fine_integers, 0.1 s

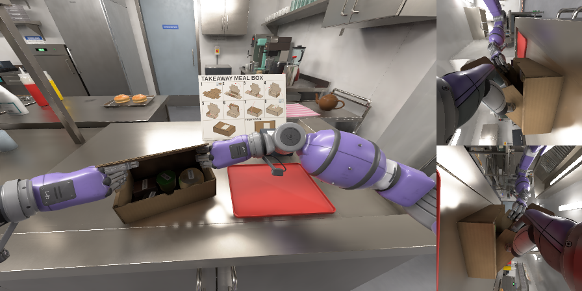R 512 -63 1004, 70 51 -51, -46 86 23, 0, tips 12 39 122, 20 54 125, 4 53 124, -12 55 123. L 491 146 1002, 80 -32 -51, 24 94 -23, 1, tips 12 -27 123, 20 -43 123, 4 -43 124, -12 -87 122. Base. Head -14 34. Camera 187 -22 1273, 80 -20 -56, -25 -97 0
51163,-6333,100361,-3835,21137,5373,0,1229,3872,12219,2049,5374,12474,419,5293,12420,-1236,5478,12296,49106,14608,100244,1241,21227,-3919,95,1174,-2667,12330,2043,-4268,12283,415,-4256,12400,-1230,-8742,12196,0,0,0,-2489,5994

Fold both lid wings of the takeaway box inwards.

51291,-6229,100194,-3831,21124,5515,136,1224,3762,12221,2066,5519,12471,419,5443,12418,-1237,5637,12300,49160,14323,99867,1308,21275,-4141,206,1268,-2659,12333,1949,-4444,12294,422,-4366,12380,-1222,-8948,12195,11,-5,-1,-2484,5995
